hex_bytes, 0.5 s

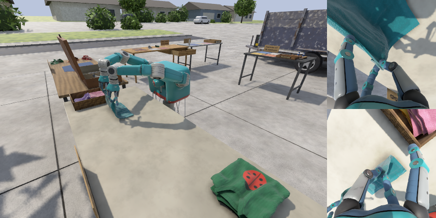R -481 477 1168, -14 98 -11, 81 18 56, 0, tips 0 -6 125, 76 0 122, 0 4 127, -75 0 122. L -362 482 997, -15 98 -10, 81 17 56, 0, tips 0 2 124, 76 0 122, 0 -11 125, -83 0 119. Base. Camera 640, 0 49 87, 100 1 0

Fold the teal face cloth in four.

8027A78BB863804804FFF8008008008008008008008008008008008007FE79D8BB8477FA7F7FFF800800800800800800800800800800800800800800800
